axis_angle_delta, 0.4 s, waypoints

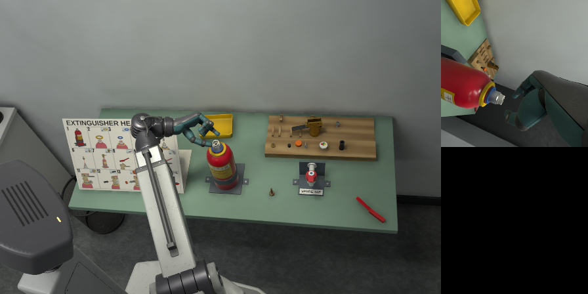R 538 88 285, -24 -87 -43, 96 -27 1, 14, tips 15 25 122, 15 70 123, 6 36 86, -9 31 78, -18 32 70. Base. Camera -228 -378 1557, 48 28 -83, 29 -95 -15

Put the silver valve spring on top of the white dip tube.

position: 0.0 0.1 9.6; gripper: 1.3; thumb: 0.0 0.0 0.0; index: 0.0 0.0 0.0; middle: 0.0 0.0 0.0; ring: 0.0 0.0 0.0; little: 0.0 0.0 0.0
base: 0.0 0.0 0.0
